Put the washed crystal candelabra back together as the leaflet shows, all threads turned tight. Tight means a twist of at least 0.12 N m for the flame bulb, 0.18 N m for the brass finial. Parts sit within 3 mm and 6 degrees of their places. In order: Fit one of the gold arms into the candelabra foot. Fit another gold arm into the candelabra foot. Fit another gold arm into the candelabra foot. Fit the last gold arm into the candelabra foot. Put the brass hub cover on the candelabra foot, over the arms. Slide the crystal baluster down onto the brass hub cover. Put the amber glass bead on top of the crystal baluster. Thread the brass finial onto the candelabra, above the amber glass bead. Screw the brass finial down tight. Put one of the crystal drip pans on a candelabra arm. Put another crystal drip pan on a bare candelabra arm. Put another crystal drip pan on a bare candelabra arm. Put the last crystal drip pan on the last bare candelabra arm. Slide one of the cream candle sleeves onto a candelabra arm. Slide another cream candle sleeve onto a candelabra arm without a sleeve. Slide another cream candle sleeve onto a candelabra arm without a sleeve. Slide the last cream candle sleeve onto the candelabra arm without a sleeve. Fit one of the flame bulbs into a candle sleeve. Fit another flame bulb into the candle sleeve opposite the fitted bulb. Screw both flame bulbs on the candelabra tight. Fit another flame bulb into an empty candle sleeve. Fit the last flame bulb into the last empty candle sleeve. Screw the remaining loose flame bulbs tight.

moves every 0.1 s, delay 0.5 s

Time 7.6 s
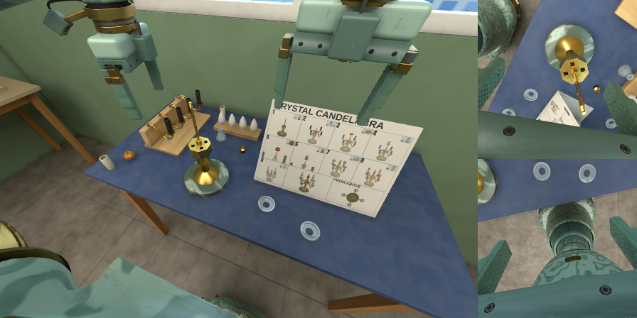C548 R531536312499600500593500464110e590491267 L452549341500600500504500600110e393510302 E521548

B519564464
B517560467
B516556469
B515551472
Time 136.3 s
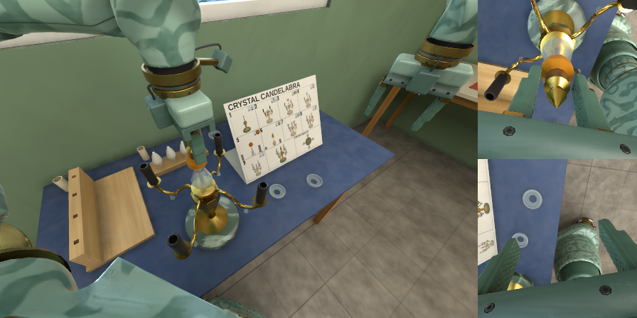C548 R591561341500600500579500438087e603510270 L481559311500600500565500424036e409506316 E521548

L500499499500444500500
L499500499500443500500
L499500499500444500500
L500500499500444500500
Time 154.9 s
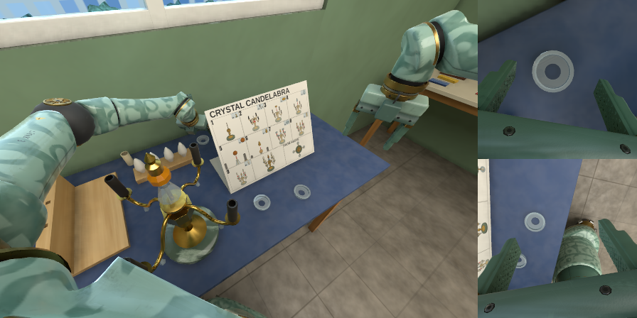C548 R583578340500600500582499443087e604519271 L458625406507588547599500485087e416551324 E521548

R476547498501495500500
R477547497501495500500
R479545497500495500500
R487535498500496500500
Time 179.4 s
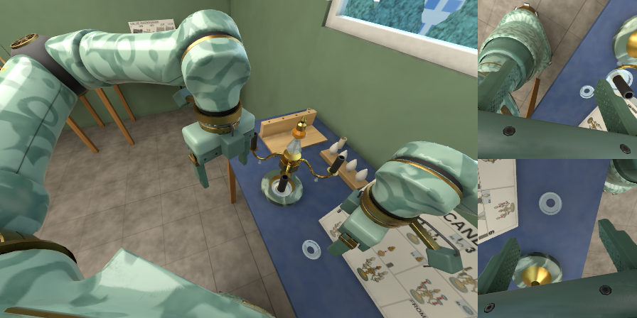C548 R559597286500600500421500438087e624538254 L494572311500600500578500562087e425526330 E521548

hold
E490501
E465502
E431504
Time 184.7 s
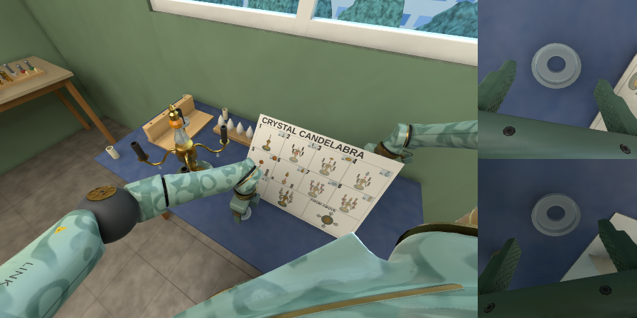C551 R617645352475597498508500400087e623542300 L505647317500600500544500590087e446570282 E478551

hold
hold
hold
L499500499
hold
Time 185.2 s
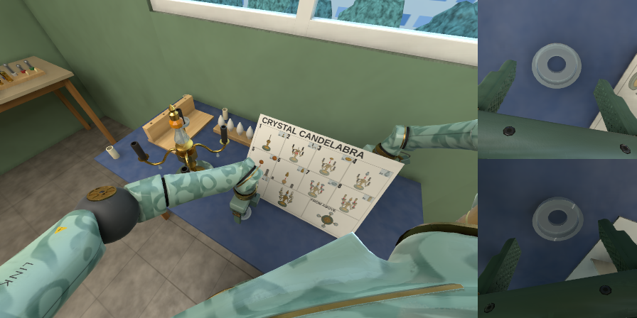C551 R617647353475597498507500400087e621544301 L505647317500600500544500590087e446570282 E478551

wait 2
R500506498
R501513497
R501517498
R501515499
R500509500
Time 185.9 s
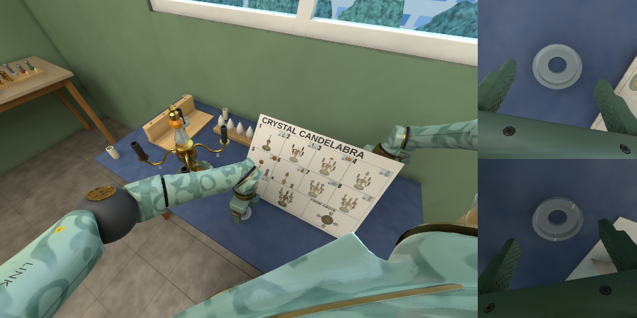C551 R617647353475597498507500400087e621544301 L505648317500600500544500590087e446570282 E478551

R501503500
hold
hold
R499499500500500500460
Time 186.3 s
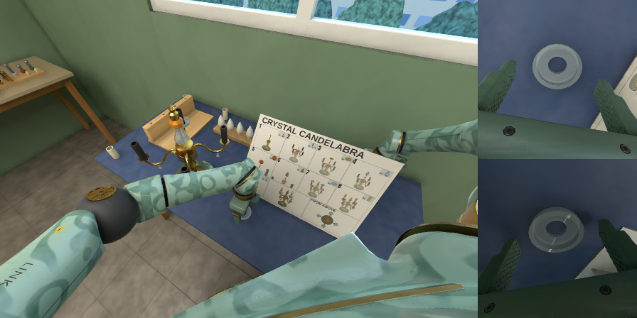C551 R617652352475597498507500400087e620546303 L505648317500600500544500590087e446570282 E478551

R500499500500500500460
R500499499500500500460
R500499499500500500490
R500499500500500500490
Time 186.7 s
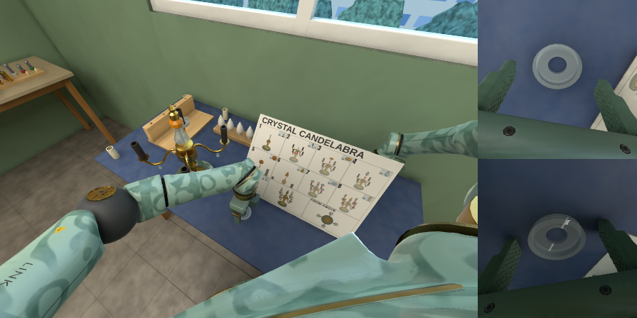C551 R618654352475597498507500400087e618548304 L505648317500600500544500590087e446570282 E478551

R500500500500500500490
hold
hold
R500497500
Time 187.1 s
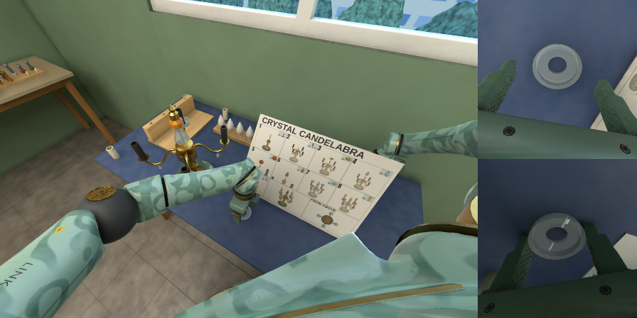C551 R618654352475597498507500400057e618548304 L505648317500600500544500590087e446570282 E478551

R500489499
R499477499500499500500
R496463501500497500500
R491453504500494500500
R482452508500493500500
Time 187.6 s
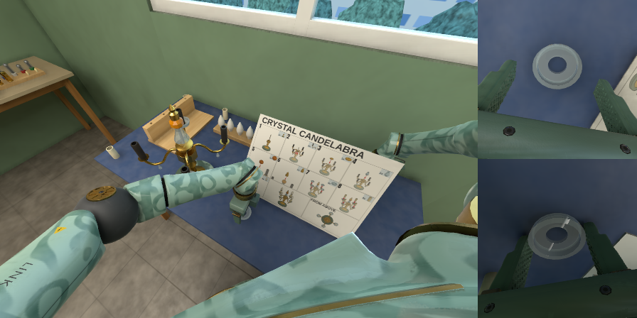C551 R618654352475597498507500400057e618548304 L505648317500600500544500590087e446570282 E478551

R473455513499492500500
R464462518499492500500
R458469522499493500500
R454474523500493500500
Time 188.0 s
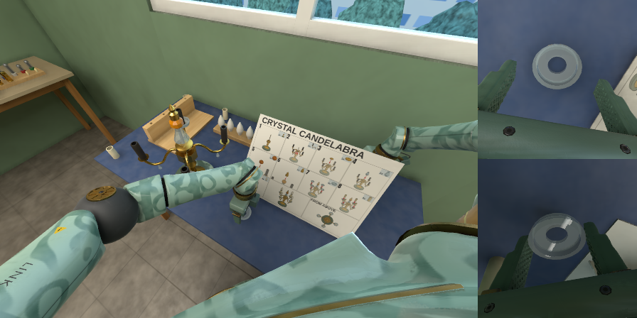C551 R617645352476597498509500400057e622543300 L505648317500600500544500590087e446570282 E478551

R454475523500493501500
R455476523500493501500
R454475524500493500500
R454476524500493500500
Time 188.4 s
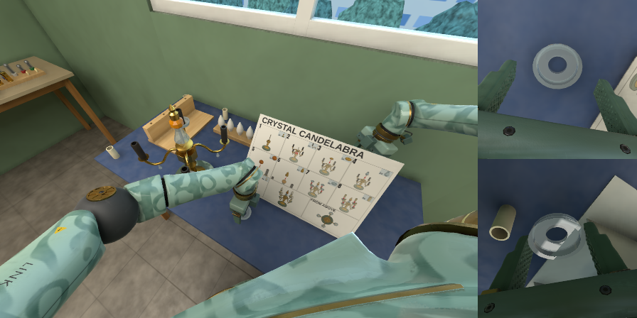C551 R607626357476597495520500402057e625538296 L505648317500600500544500590087e446570282 E478551

R454476524500493500500
R454476524500494500500
R454475523501494500500
R455476521501494500500
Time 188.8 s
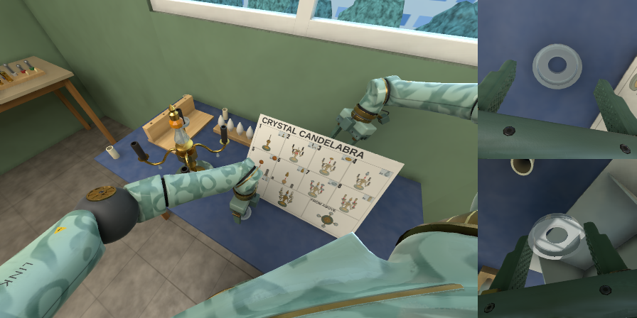C551 R588616367476597493530500405057e619536306 L505648317500600500544500590087e446570282 E478551

R453475519501494500500
R452475516500493500500
R451475513500493500500
R450475508500493500500
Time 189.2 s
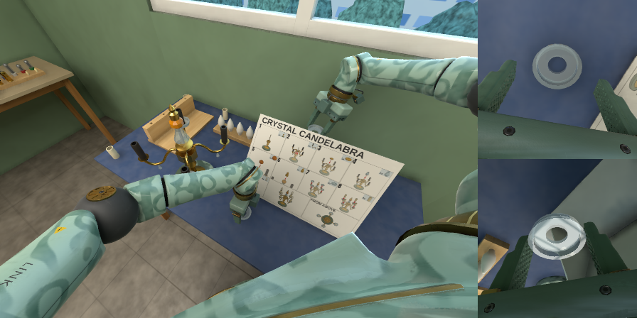C551 R568606377477597490539499408057e607533318 L505648317500600500544500590087e446570282 E478551

R449475503500493500500e461486510
R451476497501493500500
R450476491501492501500
R452478484500492500500
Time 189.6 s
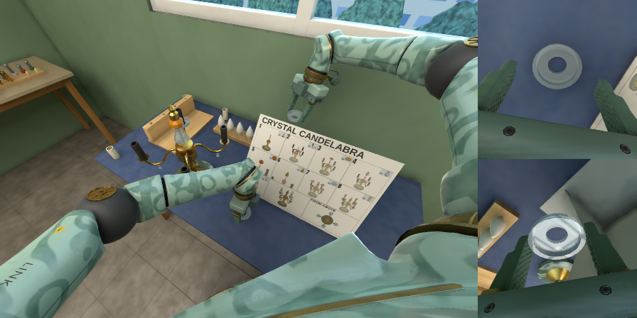C551 R549596385479597488547500412057e591529327 L505648317500600500544500590087e446570282 E478551

R452478479500492500500
R453481475500492500500
R454487473500492501500
R459505476500491501500
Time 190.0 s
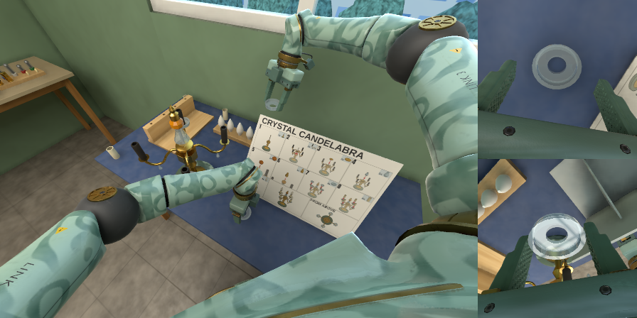C551 R528586387480597486556500417057e575525332 L505648317500600500544500590087e447570282 E478551

R467523481500491500500
R480529488499493500500
R492524495500495501500
R499514498
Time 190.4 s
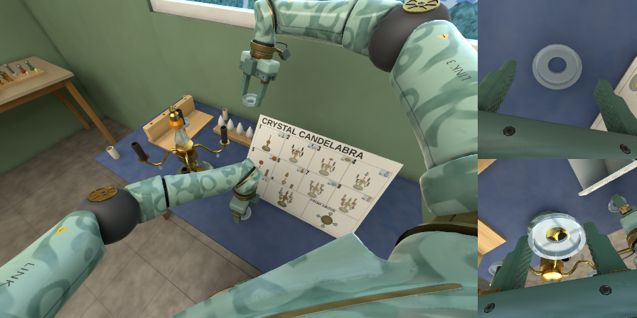C551 R508578379482597484566500424057e565520333 L505648317500600500544500590087e447570282 E478551

R501507499500499500500
hold
hold
hold
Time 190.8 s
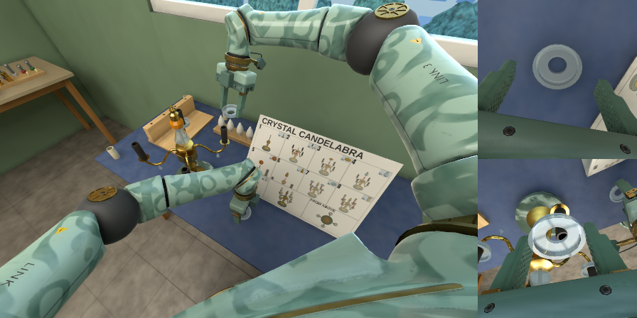C551 R494584371484597482574499433057e557523334 L505648317500600500544500590087e447570282 E478551

hold
hold
hold
R496500494
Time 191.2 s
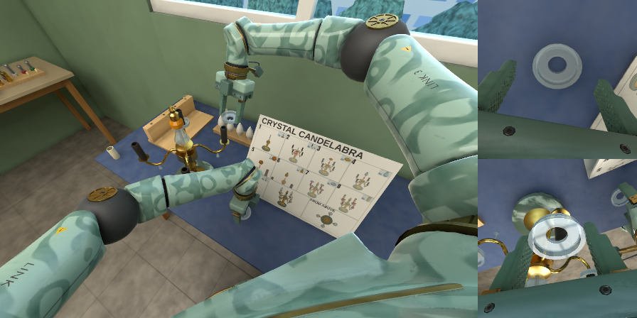C551 R493589371484597481576500435057e557525334 L505648317500600500544500590087e446570282 E478551

R492501489
R488501484500500501500
R487502483
R491503487
R495503493
hold
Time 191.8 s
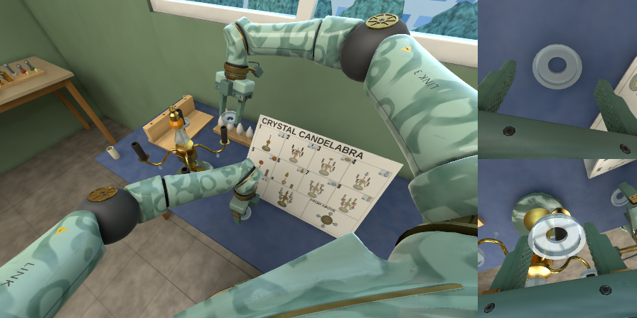C551 R493589370484597481576500435057e557525334 L505648317500600500544500590087e446570282 E478551

hold
hold
R501500499
R502500499
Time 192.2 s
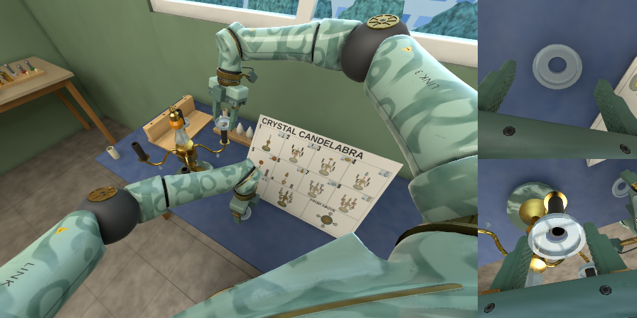C551 R488590364483597481576500435057e557526334 L505648317500600500544500590087e447570282 E478551

R502502499
R501503499
R500504499
R500504500
hold
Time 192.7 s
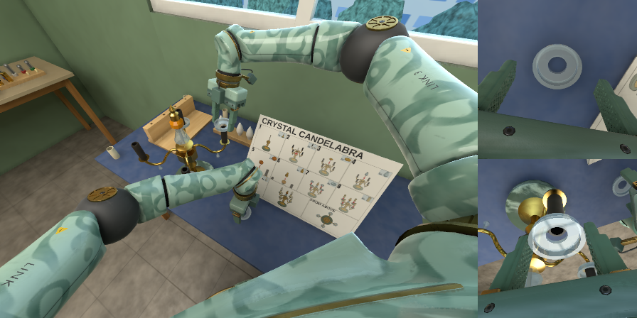C551 R488591363483597481576500435057e557526334 L505648317500600500544500590087e446570282 E478551

hold
hold
R500507499 L499507500
R500515499 L499515500
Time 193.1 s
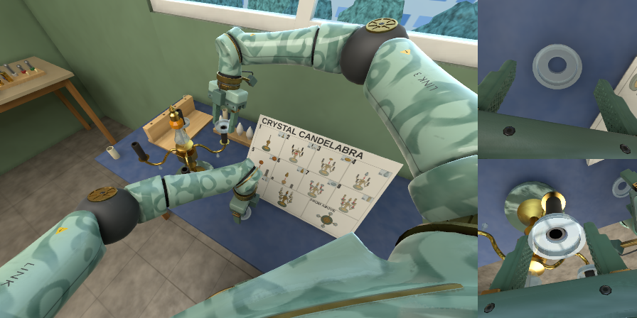C551 R488592363483597481576500435057e557527334 L505648317500600500544500590087e446570282 E478551

R500523499 L499518500
R500525500 L500516500
R500523500 L500510499
R500518499 L500504499500500500460
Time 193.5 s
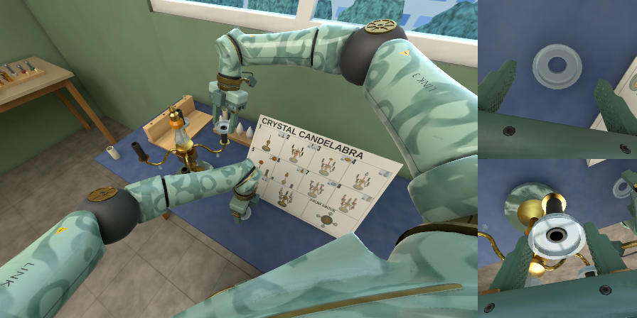C551 R488593363483597481576501435057e557527334 L505648317500600500544500590087e446570282 E478551

R500512499 L500500500500499500460
R500509499 L500499500500500500460
R500505500 L500499499501500500460
R500501500500500500515 L500499499500500500490
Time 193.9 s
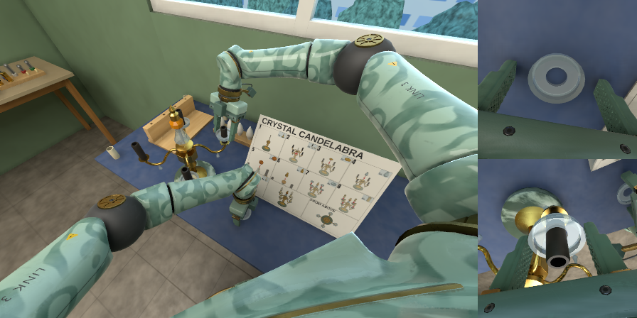C551 R488603363483597481576500435057e556532335 L504656317500600500544500590087e449573280 E478551

L500500500500500500490
L500500500500500500490
hold
L500497499
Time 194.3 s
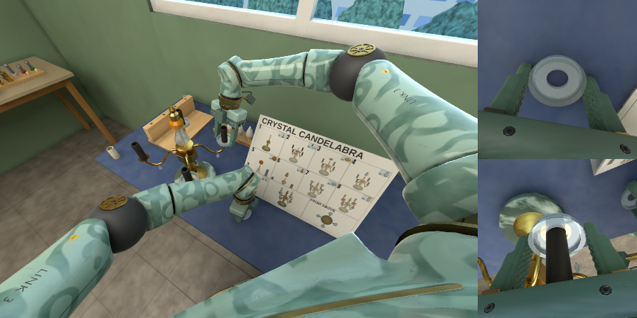C551 R488608363483597481576500435057e556535335 L504656317500600500544500590057e449574279 E478551

L501489497
R500498499 L502482492
R500488499 L505485474
R500477499 L508489458
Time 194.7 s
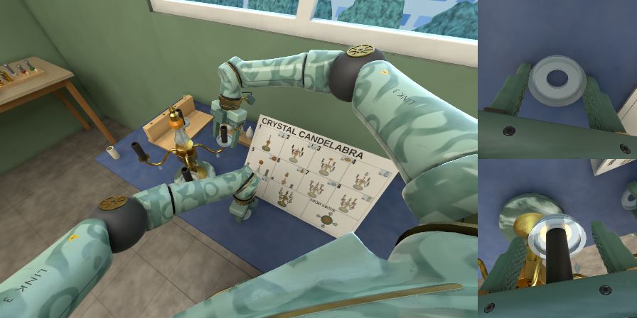C551 R488608363483597481576500435072e556536335 L504656317500600500543500590057e449574279 E478551

R500467499 L508476460500497501500
R501462499500501500485 L506459472499494501500
R504457501500502499500 L503448485499493500500
R511458501500504498500 L501445494499493500500
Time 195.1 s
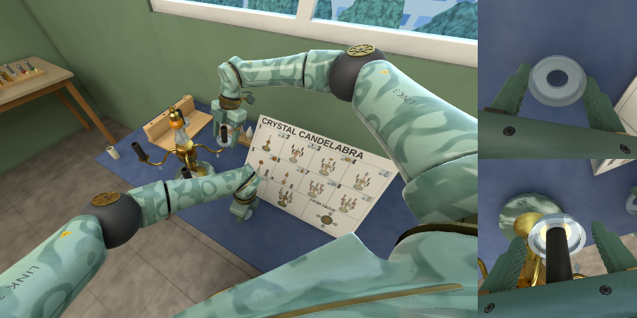C551 R488607363483597481576500435072e556536335 L505651315500600501543499590057e447572280 E478551

R527469503500507497500 L500443498499492500500
R545482504500508497500 L499441499499491501500
R556495505500508497500 L497443502499491501500
R558501506500508497500 L492444505499491501500
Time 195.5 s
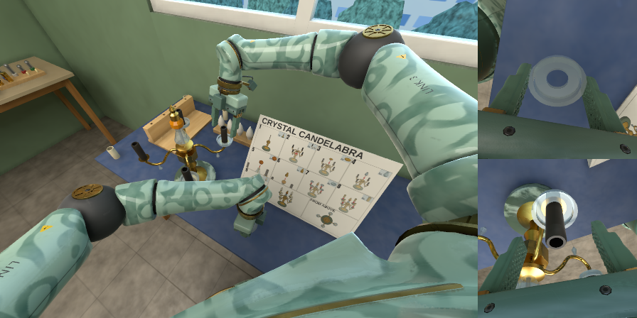C551 R488593363483597481575501434072e557529334 L508639301500600501538499592057e441569282 E478551

R557504506500507497500e541497489 L483447510499491500500e495480504
R557505506501507497500e538497487 L475452514500490500500e480471501
R558505506501507496500 L467460519500490500500e472470498
R558504506500507497500 L461468524500490500500e470475495
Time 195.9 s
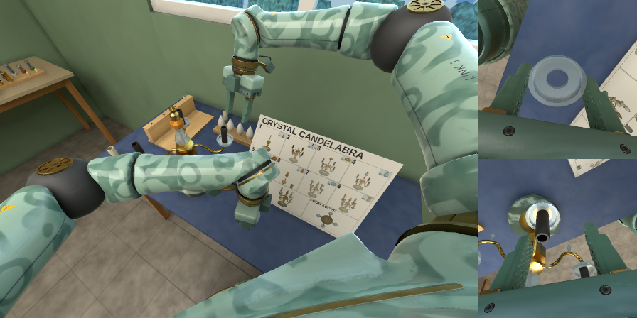C551 R502582365485597484568499427057e567521333 L508615300500600501527499596057e438556287 E478551

R558504506500508497500 L456478528499490500500
R558505506501508497500 L453485530500491500500
R558504506501507496500 L452490530500492500500
R558504506501507497500 L451493529500492500500
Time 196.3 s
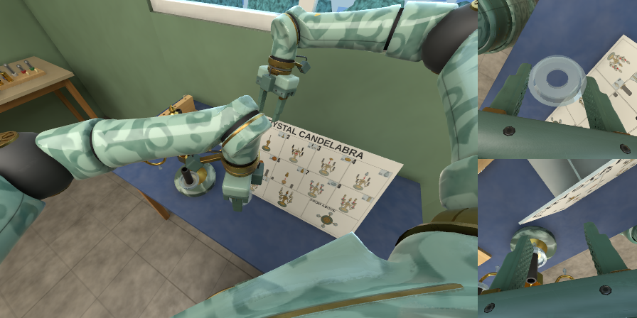C551 R526584368487598487560497420057e585519328 L500594305500600501513499599057e432545288 E478551

R558504507501507497500 L451494529500492500500
R558505507501508497500 L452494530501492501500
R558508506502508497500 L451494530501492501500
R557512506502509497500 L451494530500492500500
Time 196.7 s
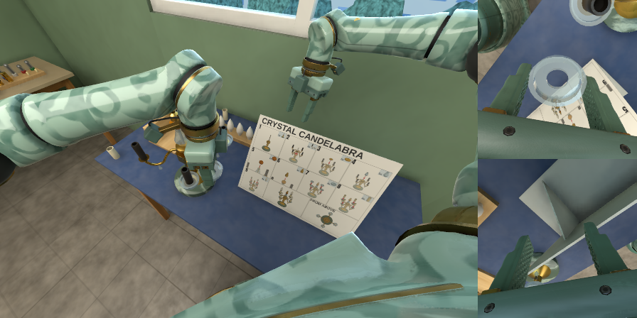C551 R550586371489599489550496414057e599521321 L481586317500600500500500600057e419537285 E478551

R552521506502509496500 L452494530500492500500
R546532506502510496500 L452496530501492501500
R535543504502510496500 L454503528501491501500
R523550503502509497500 L459511525501491500500
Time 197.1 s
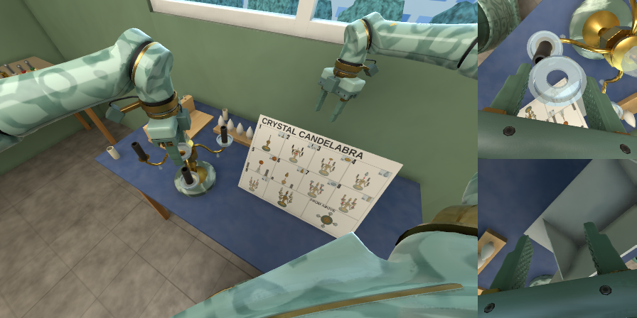C551 R575588374491599491541496409057e609523314 L460583329500600500488500599057e409533281 E478551

R512555502502508497500 L473518517501493500500
R505557501502508498500 L488521508500495501500
R501557500503508498500 L497515503500497501500
R500554500503508498500 L500507500
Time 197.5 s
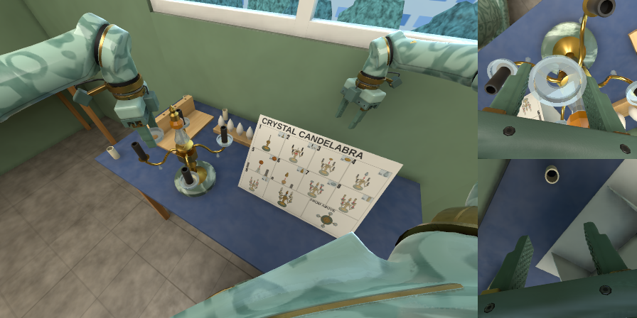C551 R595598376495600495527496404057e615528310 L440582341500600500477500597057e405531279 E478551

R499544500502506499500 L500502499
R498529500502504499500
R498516500
R499508500
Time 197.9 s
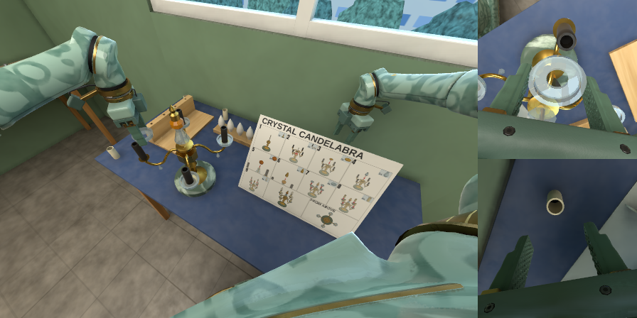C551 R601622377498600497516497401057e613536312 L430589347500600500468500595057e406534279 E478551

hold
hold
hold
L494500498
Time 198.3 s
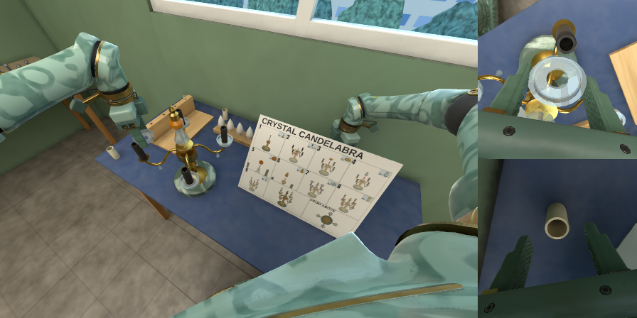C551 R600638377500600499508499400057e608544316 L430590347500600500467500594057e406535279 E478551

L488501496
L483501494
L482502494
L485502495
L492503497
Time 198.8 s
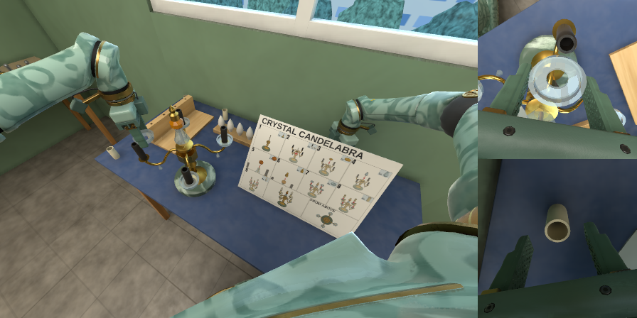C551 R600639377500600500508500400057e607545316 L430590347500600500467500594057e406535279 E478551

hold
hold
hold
L500500499
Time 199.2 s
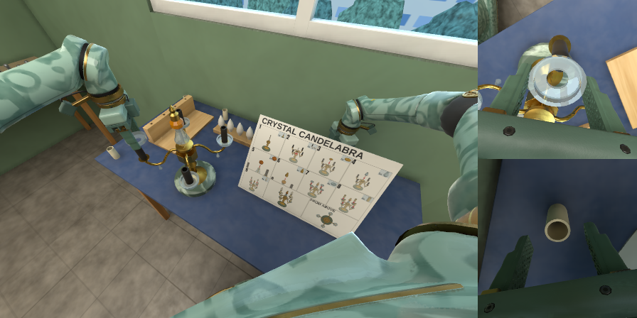C551 R600639377500600500508500400057e607545316 L423591346500600500467500594057e402535277 E478551

L500501500
L500502500
L500504500
L500505499
L500505499
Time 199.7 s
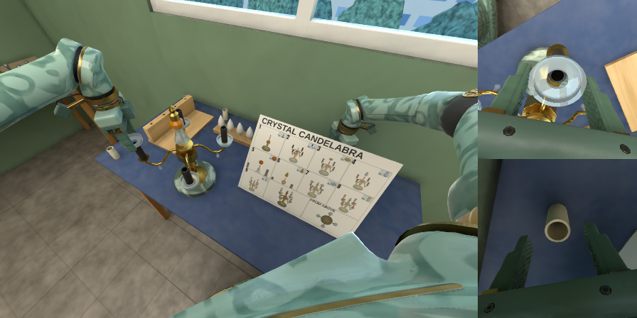C551 R600639377500600500508500400057e607545316 L421592345500600500467500594057e401536276 E478551

hold
L500500500
hold
hold
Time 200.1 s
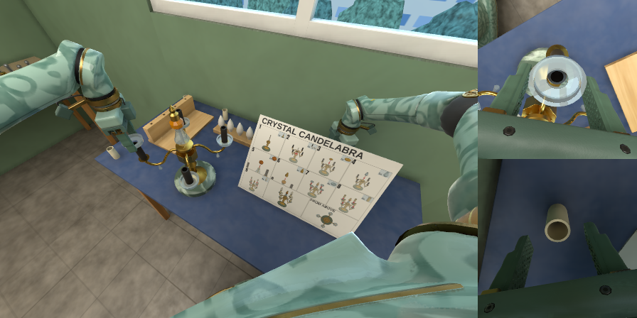C551 R600639377500600500508500400057e607545316 L421593345500600500467500594057e401537276 E478551

R502508499 L500506500
R503516499 L500514500
R502521499 L500523499
R501519500 L500526500
R500512500 L500523500
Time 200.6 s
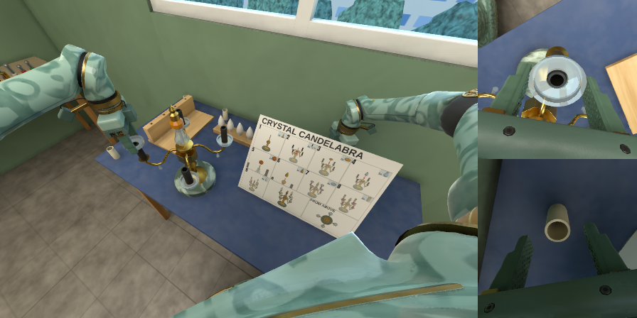C551 R600639377500600500508500400057e607545316 L421594345500600500467500594057e401537276 E478551

R500504500500500500460 L500518500501500500500
R500499500500500500460 L500513499
R500499499500500500460 L500509499
R500499499500500500490 L500505499
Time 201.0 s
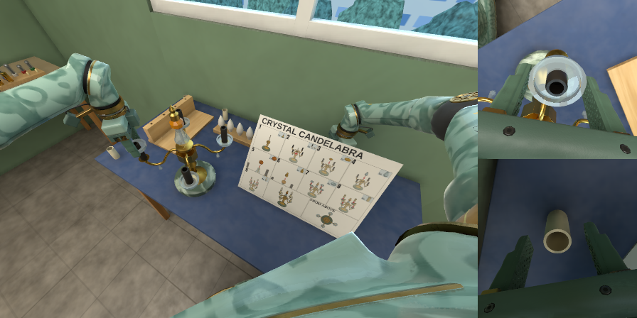C551 R601645377500600500508500400057e605548317 L421600345500600500467500594057e401540276 E478551

R500499500500500500490 L500502499500500500516
R500499500501500500490
hold
R500499499500500500500 L500499500
